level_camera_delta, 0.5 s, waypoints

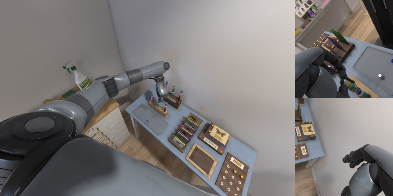R 708 199 -139, 1 96 -28, 13 28 95, 96, tips 17 -13 122, 29 106 123, 6 107 125, -18 107 121. L 91 601 448, 1 100 1, -42 0 91, 2, tips 17 -33 107, 25 -57 109, 6 -45 63, -13 -42 57. Base. Head 22 53. Camera 1559, 0 80 60, 100 0 0

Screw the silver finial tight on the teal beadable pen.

R498499499500500500500t500500500i500500500m500500500r500500500 L499499500500500500499t501493497i500507496m500500500r500500500 B500500500 E500500
